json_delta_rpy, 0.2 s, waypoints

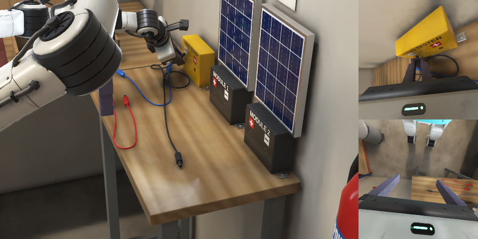R 373 3 285, 0 0 -100, 0 100 0, 128. L 695 596 52, 50 53 -69, 5 -81 -59, 16. Camera 261 -918 767, 24 83 -51, 96 -27 1

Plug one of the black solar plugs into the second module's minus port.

{"right": {"position": {"x": -0.7, "y": 0.7, "z": 0.1}, "rotation": {"roll": 0.0, "pitch": -0.1, "yaw": 0.1}}, "left": {"position": {"x": -14.2, "y": 1.7, "z": 0.0}, "rotation": {"roll": -0.1, "pitch": 0.1, "yaw": 0.1}, "grip": 0.00}}
